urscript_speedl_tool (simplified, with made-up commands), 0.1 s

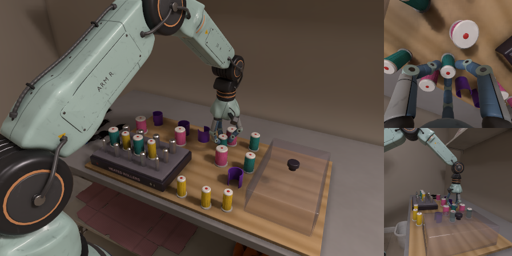R 108 510 790, 0 100 0, -95 0 31, 32, tips 0 -24 147, 21 13 146, -20 12 147. Base. Camera 578, 0 51 86, 100 0 0

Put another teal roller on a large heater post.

speedl(in_tool([-0.001, -0.003, -0.003, 0.00, 0.00, 0.00]), a=5)
rq_move(206)
set_thumb([0.000, -0.007, -0.014])
set_index([-0.011, -0.008, -0.014])
set_middle([0.007, 0.005, -0.011])
set_base([0.000, 0.000, 0.00])
